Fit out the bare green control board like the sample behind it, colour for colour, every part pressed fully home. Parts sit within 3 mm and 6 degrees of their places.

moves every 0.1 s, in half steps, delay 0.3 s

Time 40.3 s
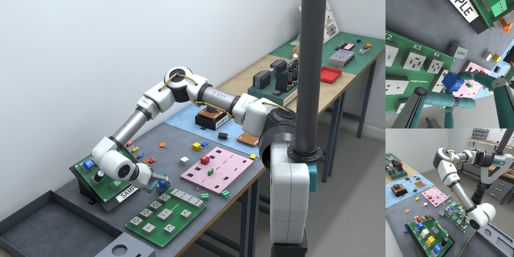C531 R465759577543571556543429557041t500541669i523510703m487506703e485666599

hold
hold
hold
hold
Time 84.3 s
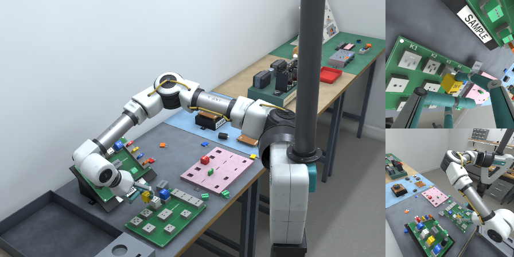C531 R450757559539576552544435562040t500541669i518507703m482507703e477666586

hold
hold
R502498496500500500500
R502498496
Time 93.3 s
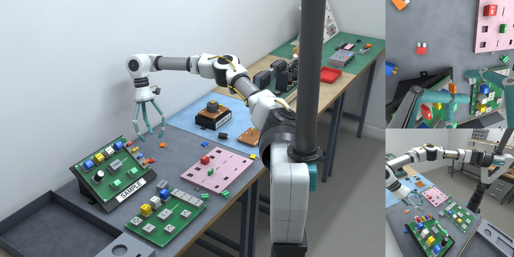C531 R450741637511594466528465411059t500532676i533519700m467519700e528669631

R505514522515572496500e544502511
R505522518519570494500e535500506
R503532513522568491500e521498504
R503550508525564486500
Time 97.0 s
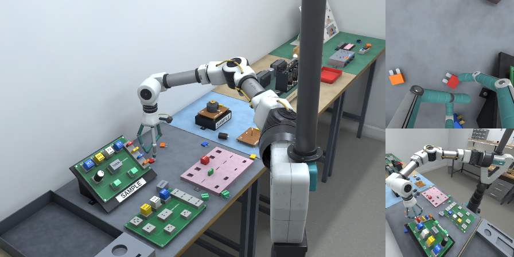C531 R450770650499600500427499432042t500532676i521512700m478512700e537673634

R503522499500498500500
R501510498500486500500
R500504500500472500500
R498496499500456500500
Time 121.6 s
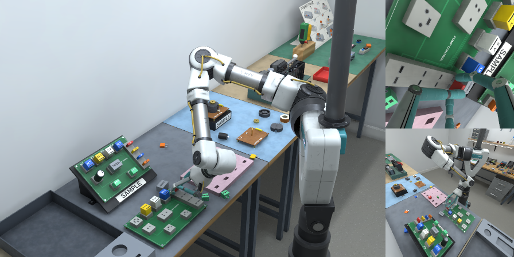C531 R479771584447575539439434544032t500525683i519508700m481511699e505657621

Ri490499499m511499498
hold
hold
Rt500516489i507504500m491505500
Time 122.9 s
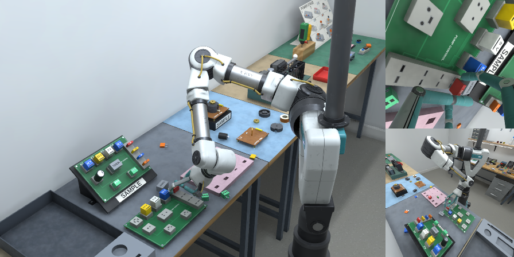C531 R480771585448576539438435544053t500537672i526516700m472514701e505657622

Ri503503501
Ri503503500
Ri503502498
R499492497
R499472497i504503498
R501444498i505503499
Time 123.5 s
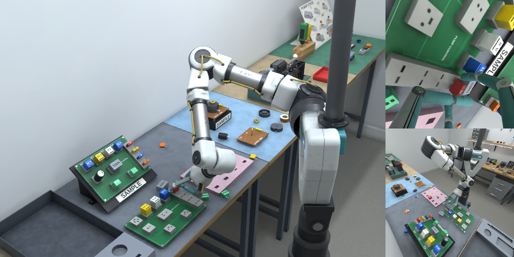C531 R480771585448576539438435544051t500537672i524516701m473513701e505657622

R501418498i505503501
R503400499i501500502m500501500
R503390499i498498501
R501384498i498497500m500502499
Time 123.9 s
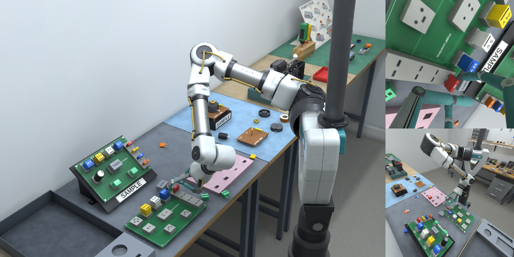C531 R479765585447576539439435544054t500537672i528518698m473513701e506654623

R502386496
R502390496e556432530
R504402497e554442527
R503416499e547454523
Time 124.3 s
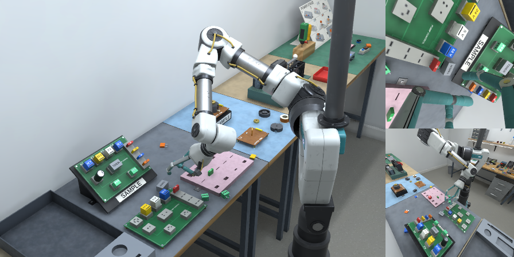C531 R479746585447576539439435544053t500537672i527516700m473515700e514641628

R502446496
hold
hold
R501498498
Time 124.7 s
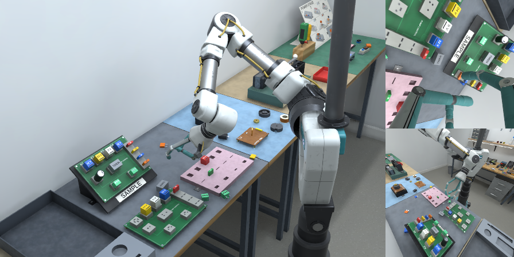C531 R479729585447576539439435544054t500537672i527516700m473515700e524629633

hold
B500499500
B496493500
B489482500
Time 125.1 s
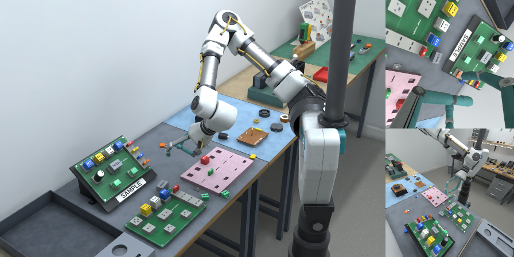C531 R479728585448576539439435544054t500537672i527516700m473515700e524629633

B481469500
B474459500
B470452501
B468449501
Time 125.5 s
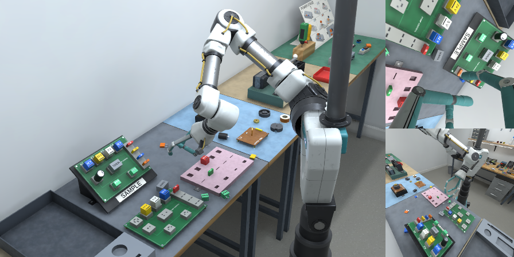C531 R482728587448576540438434544054t500537672i527516700m473515700e527629636

B468449500
B470454500
B474461500
B481472500
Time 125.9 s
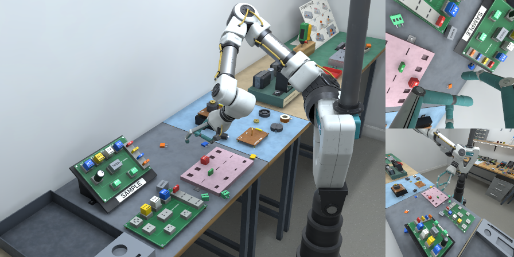C531 R498728608448576539439435544054t500537672i527516700m473515700e542629655

B489483500
hold
hold
hold
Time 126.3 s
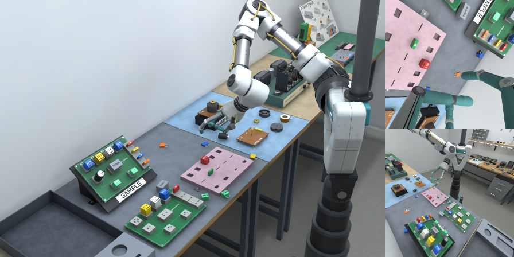C531 R510728623447576539439435544054t500537672i527516700m473515700e553629669

hold
hold
hold
hold
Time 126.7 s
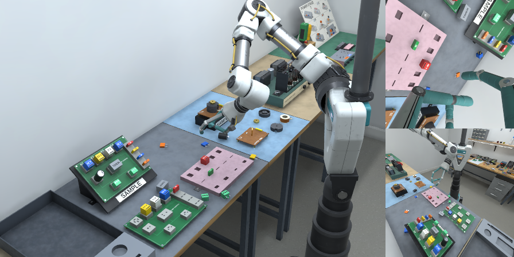C531 R509728621448575539438434544054t500537672i527516700m473515700e553629668

hold
hold
hold
R518496509494508490500
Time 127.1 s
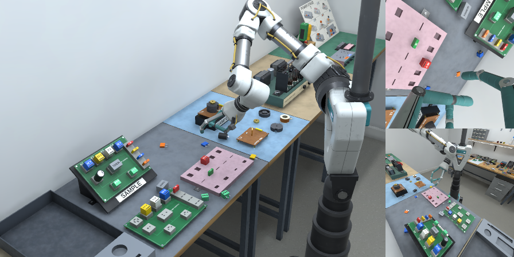C531 R510728623448576539438435544054t500537672i527516700m473515700e555629671

R537494525484516479500
R557492542474526471500
R571492551470534470500
R582494556470542471500
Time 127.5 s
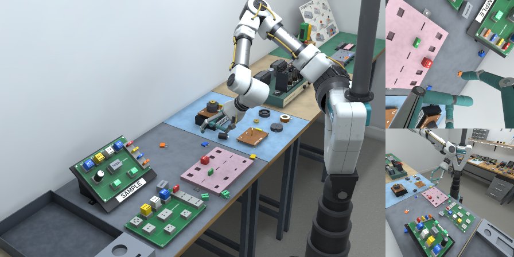C531 R511728623451578539438437547054t500537672i527516700m473515700e555629671

R586496556472548475500
R587496554478554482500e582540579
R585496553482560487500e581536567
R580496551487564491500e578536559
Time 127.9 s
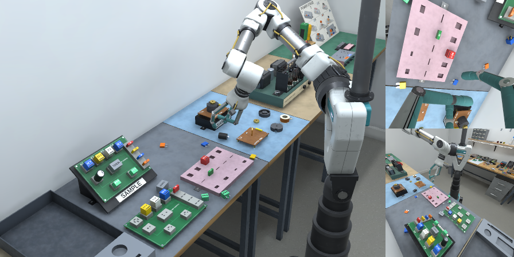C531 R527728634476592530443462573054t500537672i527516700m473515700e571637692

R574498548487568494500e578540554
R565500544487568496500
R559506538486570497500
R550520534480568499500
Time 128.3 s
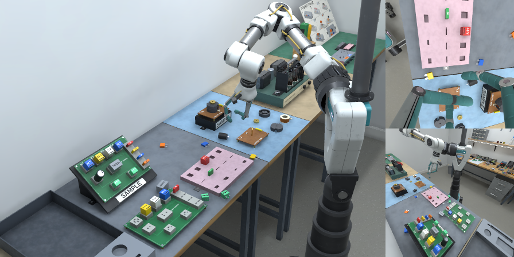C531 R541728642491596526468472591054t500537672i527516700m473515700e582641701

R540538531472564502500
R530562524463554506500
R522584520460546509500
R515606514463534511500
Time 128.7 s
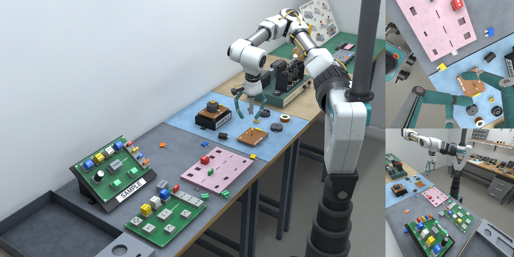C531 R552731649502599517509483598054t500537672i527516700m473515700e596650709

R509616509470524512500
R505614503479514510500
R504602500487508507500e559540498
R503584499493502505500e531518500
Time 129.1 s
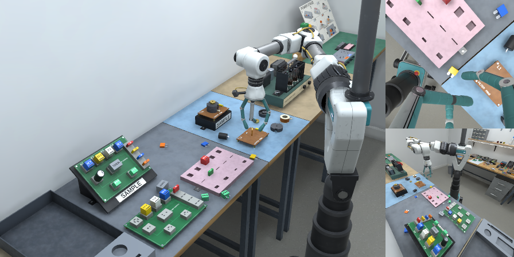C531 R555747651498600493536507593054t500537672i527516700m473515700e618672717

R501566498e516506499
R501540498499500502500
hold
hold
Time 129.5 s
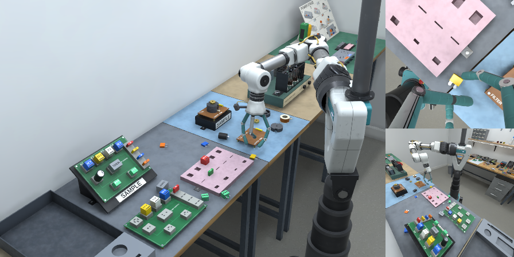C531 R556766651494599485539517590054t500537672i527516700m473515700e629681717

hold
hold
hold
R510510494500504500500
R518524491498506499500
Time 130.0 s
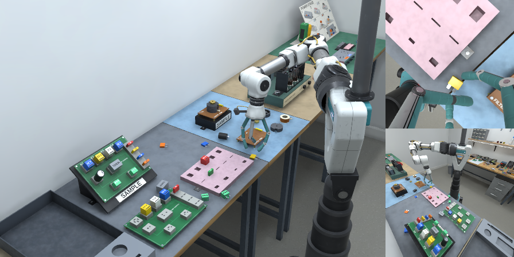C531 R555768651493599485539517590054t500537672i527516700m473515700e628681717

R518536491498506499500
R512538495
R504532496
R502524496
hold
